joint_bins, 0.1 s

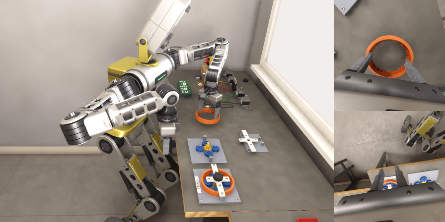R joints 121 83 -100 132 -73 103 19, 290 -310 161, 0 0 -100, -53 84 0, 30. L joints 104 53 -108 137 -90 79 -26, 297 169 53, 1 0 -100, -94 34 -1, 90. Torso joints 320. Base. Camera 618 -1016 773, -36 78 -51, 90 44 4

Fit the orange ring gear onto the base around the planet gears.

128 128 128 128 128 128 128 69 128 112 134 118 134 129 135 216 128 128 128 128
